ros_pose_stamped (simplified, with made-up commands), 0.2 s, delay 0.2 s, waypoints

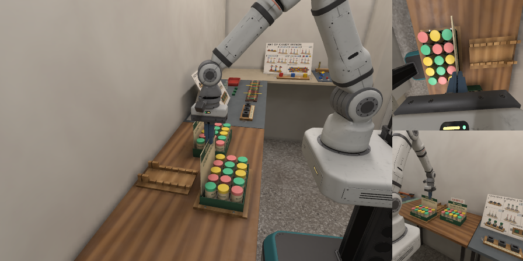R 524 111 178, 0 6 -100, 99 -11 0, 1. Base. Camera 441 801 569, 16 -88 -45, -99 -16 -4
pose: {position: {x: 0.5244, y: 0.1110, z: 0.1783}, orientation: {x: -0.744, y: -0.668, z: -0.021, w: 0.020}}
gripper: {position: 0.0013}
base: {forward: 0.0000, left: 0.0000, turn_left: 0.000}

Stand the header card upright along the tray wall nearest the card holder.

pose: {position: {x: 0.5246, y: 0.1187, z: 0.1741}, orientation: {x: -0.744, y: -0.668, z: 0.000, w: 0.003}}
gripper: {position: 0.0000}
base: {forward: 0.0002, left: 0.0000, turn_left: 0.000}
